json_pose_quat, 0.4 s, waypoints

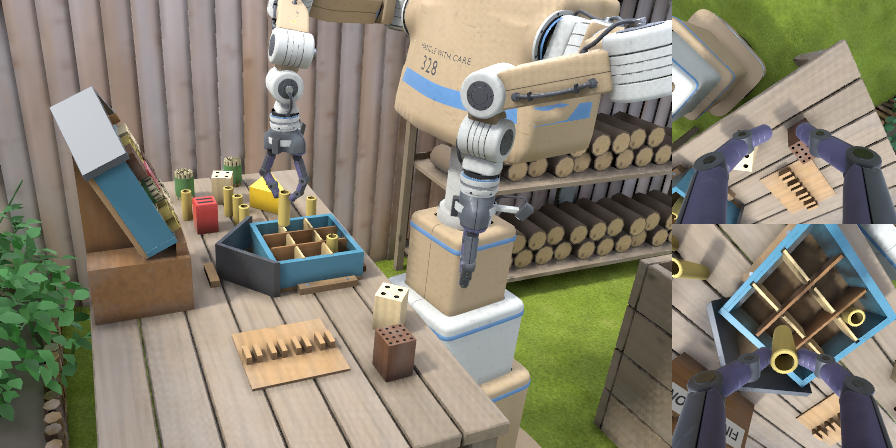R 411 -121 174, -1 0 -100, -58 82 0, 20, tips 0 -18 145, 0 18 146. L 301 335 190, 1 0 -100, 64 77 0, 22, tips 0 20 146, 0 -19 147. Base. Camera 960 1008 715, -46 -77 -44, -87 50 4
{"right": {"position": [0.411, -0.121, 0.174], "rotation": [0.005, 0.304, -0.953, 0.000], "gripper": 0.020, "thumb": [0.000, -0.018, 0.145], "index": [0.000, 0.018, 0.146]}, "left": {"position": [0.301, 0.335, 0.190], "rotation": [0.004, 0.342, 0.940, -0.001], "gripper": 0.022, "thumb": [0.000, 0.020, 0.146], "index": [0.000, -0.019, 0.147]}, "base": [0.000, 0.000, 0.000]}

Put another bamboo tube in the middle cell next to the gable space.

{"right": {"position": [0.420, -0.095, 0.174], "rotation": [0.001, 0.304, -0.953, -0.001], "gripper": 0.006, "thumb": [0.000, -0.009, 0.142], "index": [0.000, 0.004, 0.141]}, "left": {"position": [0.301, 0.334, 0.190]}}
